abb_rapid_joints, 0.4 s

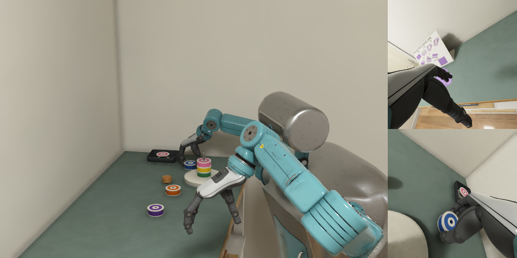R joints 113 130 -83 102 72 -68 29, 262 -719 16, 0 0 -100, 57 -82 0, 48, tips 15 14 124, 21 76 125, 4 77 125. L joints 147 44 -81 124 97 -98 80, 453 150 205, 0 0 -100, -100 0 0, 96, tips 15 12 123, 21 -106 124, 4 -106 125. Torso joints 123. Base. Camera 808 1217 773, -27 -92 -29, -96 28 -1
T_ROB_R: MoveAbsJ [113.1,129.8,-82.7,102.4,72.1,-68.5,28.8], vmax, fine, tool0;
T_ROB_R: g_MoveTo 47.8;
T_ROB_R: Set_thumb [15.0,13.9,124.3];
T_ROB_R: Set_index [21.2,75.9,125.3];
T_ROB_R: Set_middle [4.2,77.4,125.3];
T_ROB_L: MoveAbsJ [147.2,44.2,-80.6,123.5,97.0,-98.2,79.9], vmax, fine, tool0;
T_ROB_L: g_MoveTo 96.0;
T_ROB_L: Set_thumb [15.2,12.0,123.1];
T_ROB_L: Set_index [21.2,-105.7,124.2];
T_ROB_L: Set_middle [4.1,-106.2,125.3];
Set_torso [123.0];
Set_base [0.0,0.0,0.0];

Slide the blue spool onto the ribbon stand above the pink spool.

T_ROB_R: MoveAbsJ [112.5,129.6,-80.8,102.1,72.9,-69.8,28.5], vmax, fine, tool0;
T_ROB_R: g_MoveTo 30.4;
T_ROB_R: Set_thumb [16.0,28.0,122.3];
T_ROB_R: Set_index [20.8,67.3,124.1];
T_ROB_R: Set_middle [4.2,71.8,124.1];
Set_base [0.0,0.1,0.0];
